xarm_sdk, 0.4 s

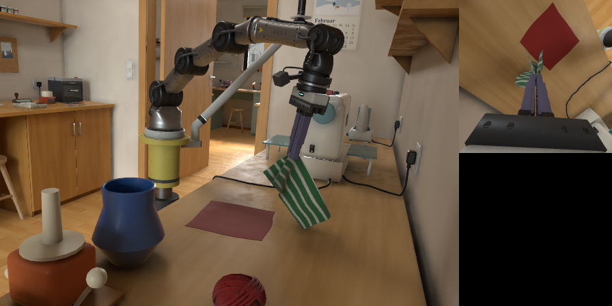R 554 164 182, -15 -10 -98, -99 2 15, 2. Camera 1186 -254 341, -90 38 -22, 37 92 6
arm.set_servo_cartesian([553.5, 164.2, 181.7, 171.5, -5.6, -90.3])
arm.set_gripper_position(26)

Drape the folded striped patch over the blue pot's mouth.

arm.set_servo_cartesian([538.2, 96.7, 234.4, 172.4, -15.8, -111.6])
arm.set_gripper_position(0)
